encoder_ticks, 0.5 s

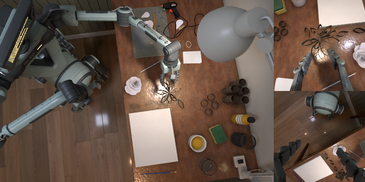R joints 128 18 -96 87 -54 98 -111, 482 2 969, 0 0 -100, 0 100 0, 116. L joints 81 43 -51 64 78 -92 -22, 734 325 839, 34 -26 -90, -61 -79 0, 57. Torso joints 194. Camera 690 76 1774, -7 11 -99, 80 61 1
3502,2256,950,3040,1428,3157,787,116,2966,2538,1467,2773,2936,1006,1797,57,194

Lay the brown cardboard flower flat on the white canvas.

3501,2256,950,3040,1428,3157,787,116,2987,2401,1444,2747,2877,1025,1902,53,194
